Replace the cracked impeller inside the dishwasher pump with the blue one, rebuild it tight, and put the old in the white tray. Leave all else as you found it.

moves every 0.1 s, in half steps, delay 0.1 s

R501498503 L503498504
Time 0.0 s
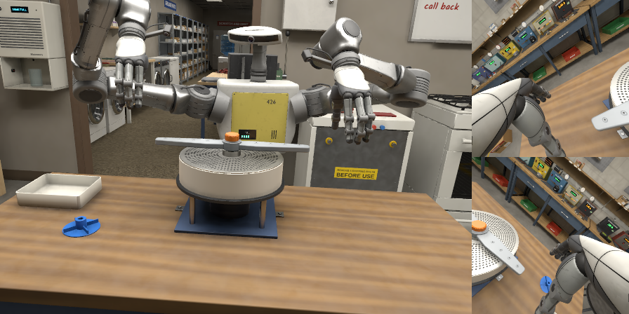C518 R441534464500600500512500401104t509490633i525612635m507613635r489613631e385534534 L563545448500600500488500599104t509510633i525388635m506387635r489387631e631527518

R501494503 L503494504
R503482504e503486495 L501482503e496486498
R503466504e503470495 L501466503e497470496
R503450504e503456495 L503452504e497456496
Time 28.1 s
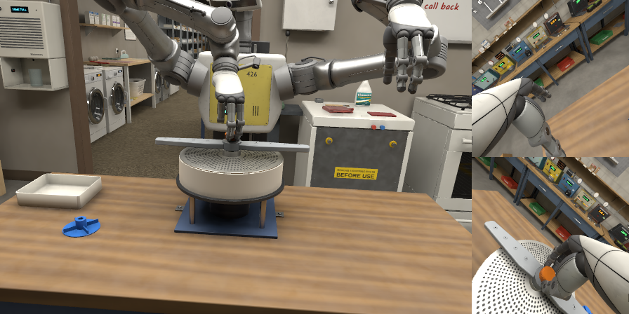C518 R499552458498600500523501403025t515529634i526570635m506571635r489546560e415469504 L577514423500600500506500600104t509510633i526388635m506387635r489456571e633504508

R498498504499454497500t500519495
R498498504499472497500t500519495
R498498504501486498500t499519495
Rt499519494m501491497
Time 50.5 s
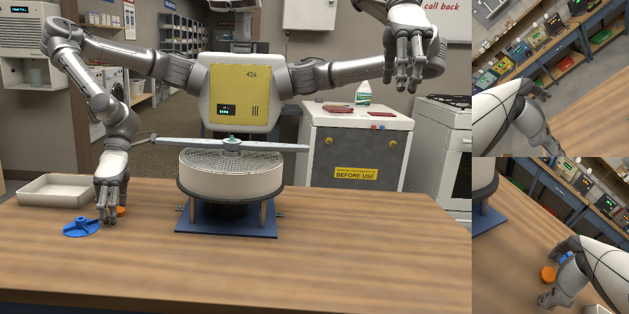C518 R429602450500600500494500400076t512508634i525598635m507602634r489544571e373502519 L577514423500600500506500600104t509510633i526388635m506387635r489456571e633504508

Rt501525498i499485500m499484500r500500497
Rt502529495i499483499m500481499
Rt500515497i499490499m500486499r500500497
Rt497481501i501507500m500503501r500500503
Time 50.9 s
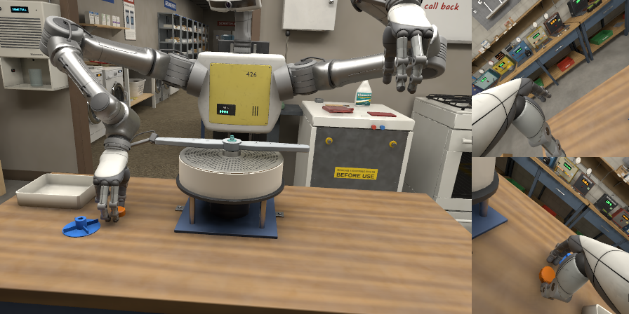C518 R429602450500600500494500400040t515530632i525584635m507588634r489544568e373502519 L577514424500600500506500600104t509510633i526388635m506387635r489456571e633504508

R501496503t495471503i501514501m500509502
R501488503i501515500
R500476500t499491500i500507500
R500456500t500499500i500499500
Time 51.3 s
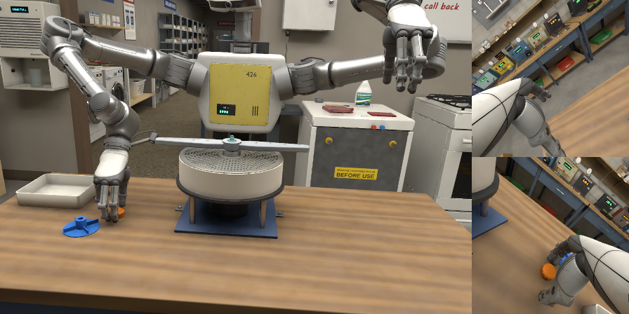C518 R429601450500600500494500400067t512509634i526594635m507591635r489544571e373501520 L577514423500600500506500600104t509510633i526388635m506387635r489456571e633504508

R501438503t500502500m500501500
R500422504
R501412503
R499408502e498460528
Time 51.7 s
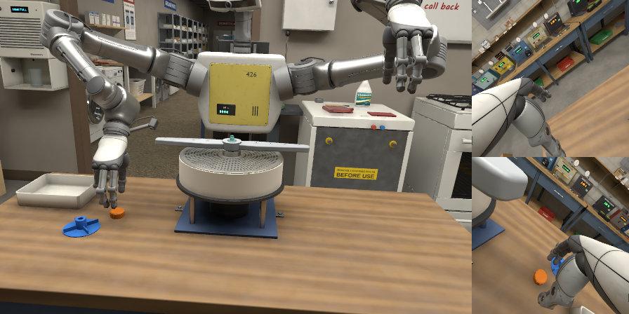C518 R429590450499600500494500400068t512509634i526593635m507593635r489544571e372496524 L577514424500600500506500600104t509510633i526388635m506387635r489456571e633504508

R502408501e501460525
R505408503
R513410504
R532410507
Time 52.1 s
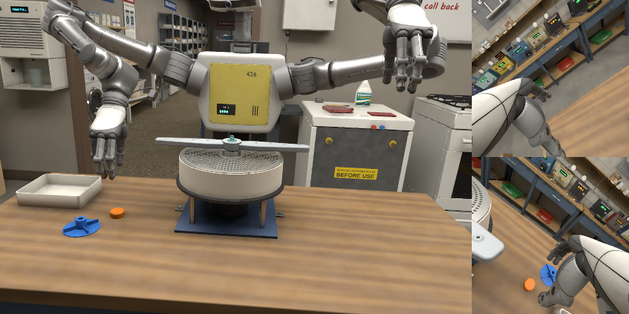C518 R429569450499600500494500400067t512509634i526593635m507593635r489544571e371486532 L577514424500600500506500600104t509510633i526388635m506387635r489456571e633504508

R554414508
R573424511
R588434511e548458465
R598452514e559458455
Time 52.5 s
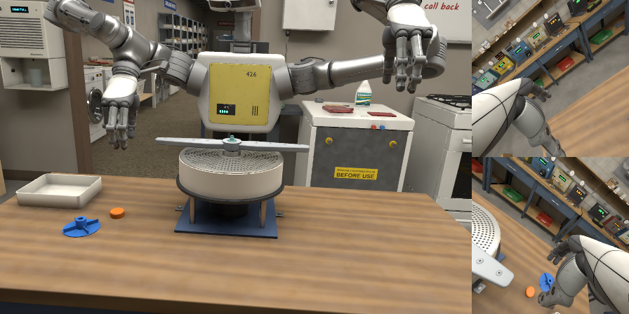C518 R441552451500600500494500400067t512509634i526593635m507593635r489544571e377479529 L577514424500600500506500600104t509510633i526388635m506387635r489456571e633504508

R604470515e567464448
R608486517e574470443
R610494516e580474441
R610498516e586478442
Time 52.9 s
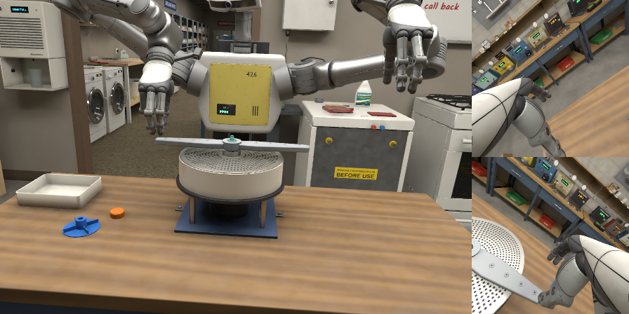C518 R463547454499600500494500400067t512509634i526593635m507593635r489544571e392471518 L577514423500600500506500600104t509510633i526388635m506387635r489456571e633504508

R608498517e589482445
R603498517e588484452
R599500515e587488458
R584504514e577494464
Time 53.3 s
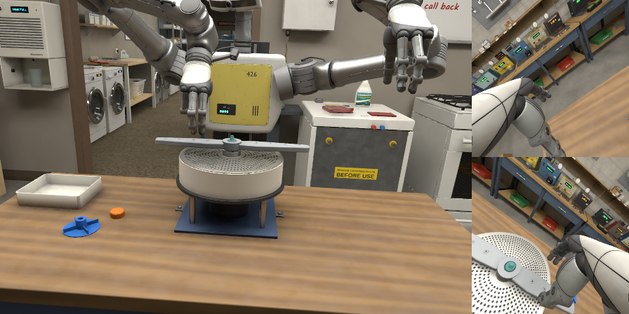C518 R482547456499600500494500400067t512509634i526593635m507593635r489544571e406468510 L577514423500600500506500600104t509510633i526388635m506387635r489456571e633504508

R565508512e562500472
R542514509
R522514506
R508510502
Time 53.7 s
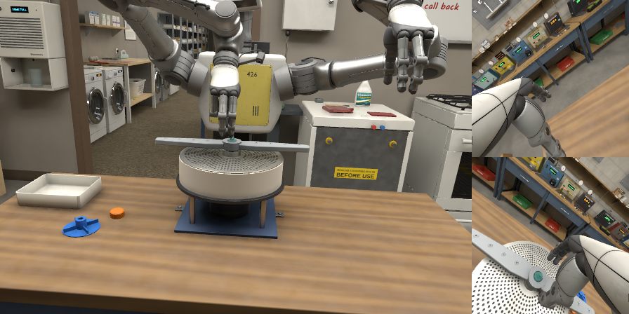C518 R497549458499600500494500400067t512509634i526593635m507593635r489544571e420467505 L578514423500600500506500600104t509510633i526388635m506387635r489456571e633504508

hold
hold
R498498504
hold
hold
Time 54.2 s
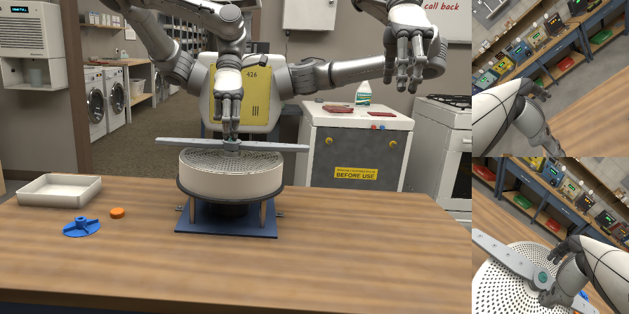C518 R499550458499600500494500400067t512509634i526593635m507593635r489544571e421467504 L577514424500600500506500600104t509510633i526388635m506387635r489456571e633504508

R499508502t500502500i500498500m500498500
R499518502t501505500i500495500m500495500
R499526502t501505500
R499526502t501505500i500495500m500495500
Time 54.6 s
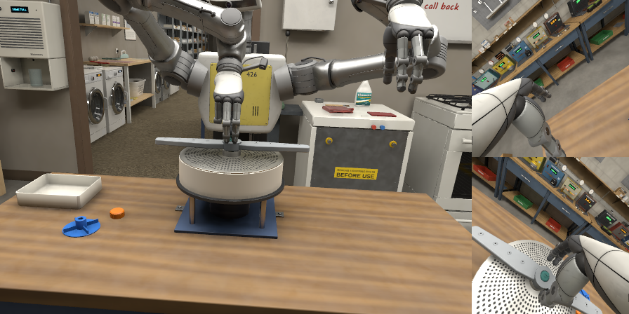C518 R499553458499600500494500400060t512513634i526589635m507589635r489544571e422469502 L577514423500600500506500600104t509510633i526388635m506387635r489457571e633504508

R499522502t501504500i500495500m500495500
R499516502t501504500i500495500m500495500
Rt501504500i500495500m500495500
R496504503i500495500m500495500
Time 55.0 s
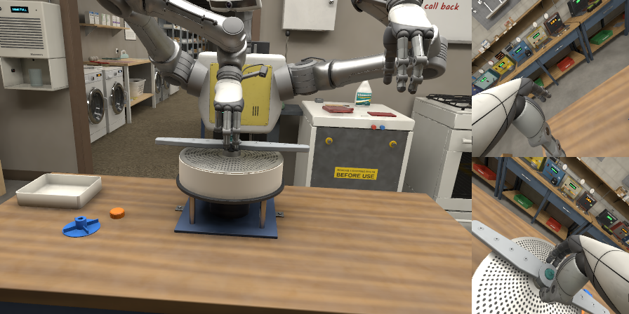C518 R499557458500600500494500400049t513518634i526583635m507583635r489544571e423470501 L577514423500600500506500600104t509510633i526388635m506387635r489456571e633504508

Rt501503500i500495500m500495500
Rt500503501i500495500m500495500
Rt501503501i500495500m500495500
Rt500500501i500499500m500499500
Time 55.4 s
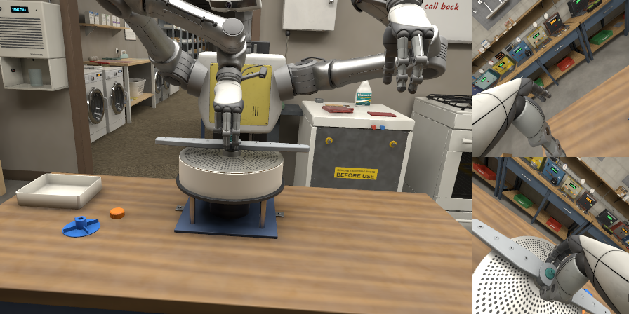C518 R499557458500600500494500400042t513519635i526578636m507578636r489544571e423471501 L577514423500600500506500600104t509510633i526388635m506387635r489457571e633504508

Rt501514498i499494499m500494498r500500499
Rt502527493i498488497m500489496r500500497
R498490504t504537488i498483495m499483494
R499476502t503535489r500500497
R499452502t503536488i498479494m499481493r500500497
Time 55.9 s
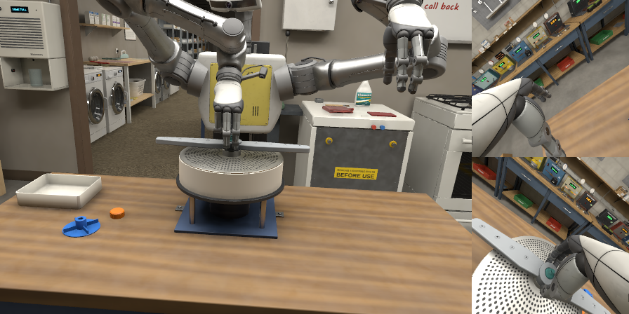C518 R499557458499600500494500400039t514523634i526578635m506577635r489544569e422470501 L577514423500600500506500600104t509510633i526388635m506387635r489457571e633504508

R497438501t503535488r500500497
R487436496500502500500t503535488r500500497
R470450488t503535488i497480495r500501497e475486519
R447472472500506500500t503536488r500501497
